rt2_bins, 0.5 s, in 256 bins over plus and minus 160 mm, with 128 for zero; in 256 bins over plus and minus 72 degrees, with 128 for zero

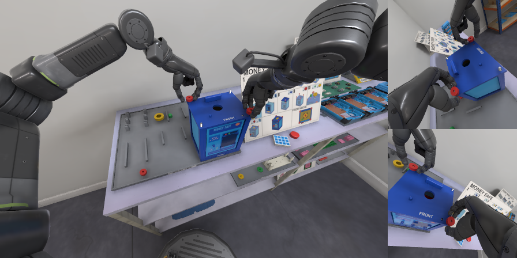R 486 -79 224, 1 -2 -100, 97 22 0, 26, tips 15 26 125, 24 68 125, 7 68 126, -10 41 65, -21 39 59. L 528 120 221, 1 -1 -100, -54 84 -1, 27, tips 15 -26 125, 24 -68 125, 6 -68 126, -10 -40 66, -21 -39 59. Base. Head 12 38. Camera 155 18 470, 67 16 -73, 20 -98 -3

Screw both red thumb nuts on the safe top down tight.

0 128 128 128 128 130 216 185 128 128 128 128 128 128 128 128 128 128 127 128 128 128 128 129 128 128 128 129 217 184 128 128 128 128 128 128 128 128 128 128 128 128 128 128 128 128 128 128 128 128
